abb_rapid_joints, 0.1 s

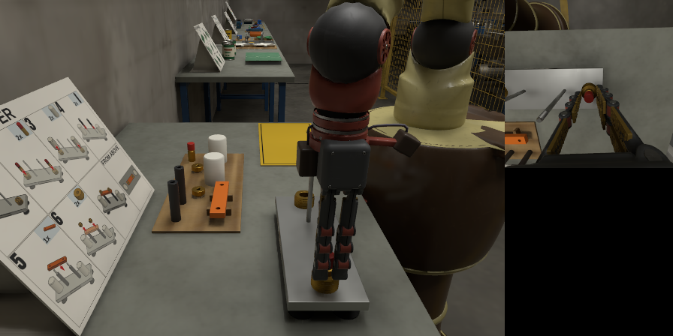R joints -36 20 26 94 0 40 54, 492 332 90, -1 -1 -100, 31 95 -1, 32. Torso joints 255. Camera 731 699 410, -30 -86 -41, -94 33 0
MoveAbsJ [-35.7,20.2,26.2,93.6,-0.3,40.2,53.8], vmax, fine, tool0;
g_MoveTo 32.2;
Set_torso [255.0];

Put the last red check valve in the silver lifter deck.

MoveAbsJ [-35.8,19.4,25.7,93.8,-0.3,41.3,53.9], vmax, fine, tool0;
